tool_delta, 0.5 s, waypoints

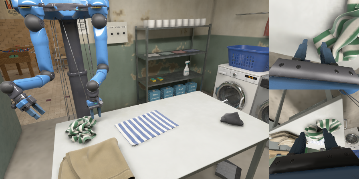R -588 489 810, 59 80 -2, -5 7 100, 50. L -288 587 932, -3 100 -2, -85 -3 -52, 39. Base. Camera 1476, -1 39 92, 100 3 0

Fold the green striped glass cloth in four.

R502499501500498491500 L502500532504500505500 B500500500
